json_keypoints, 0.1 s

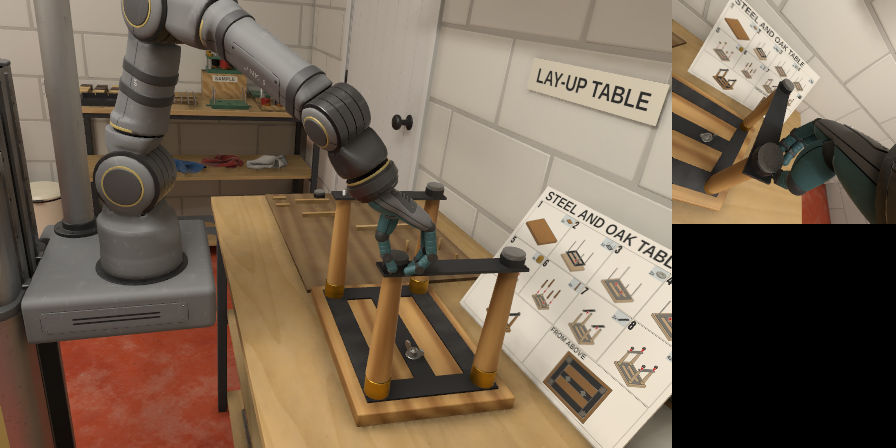R 399 -293 255, -2 1 -100, 93 -35 -2, 11, tips 7 30 102, 19 55 104, 5 50 102. Base. Camera 119 -835 571, 30 87 -40, 95 -28 9
{"arm": {"points": [401.8, -293.9, 375.3, 384.6, -287.6, 255.7, 413.4, -298.5, 255.0], "thumb": [7.4, 29.5, 101.8], "index": [19.5, 55.3, 104.3], "middle": [5.3, 50.5, 101.9]}, "base": [0.0, 0.0, 0.000]}

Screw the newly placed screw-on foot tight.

{"arm": {"points": [403.0, -291.0, 377.5, 394.2, -281.7, 257.5, 410.8, -299.7, 257.4], "thumb": [13.4, 32.5, 101.8], "index": [18.7, 50.7, 103.4], "middle": [5.3, 51.5, 103.9]}}
